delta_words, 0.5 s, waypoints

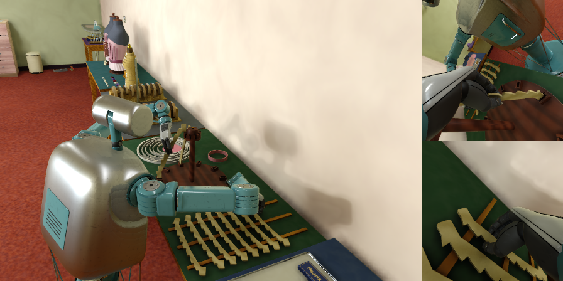R 232 934 1182, 0 100 -1, 91 0 42, 20, tips 15 29 124, 20 63 125, 4 64 125. L -181 756 1419, 23 97 -4, -13 7 99, 3, tips 16 -37 124, 21 -55 126, 5 -56 125. Base. Camera 950, 2 44 90, 100 -4 0

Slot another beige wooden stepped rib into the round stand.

R right 0 tipaway 0 close 15t501515496i500491497m500495498 L down 16 near 1 tipaway 0 close 3t500497499i500503498m500502499 B500500500
